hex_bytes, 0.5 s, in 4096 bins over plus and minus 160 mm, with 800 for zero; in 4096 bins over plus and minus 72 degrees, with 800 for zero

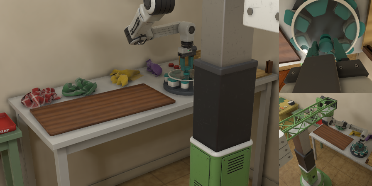R 253 689 2133, 0 100 0, 86 0 50, 45. Base. Camera 810, -1 37 93, 100 3 0

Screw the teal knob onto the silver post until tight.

8017FF7FE8027FA1B3856800800800
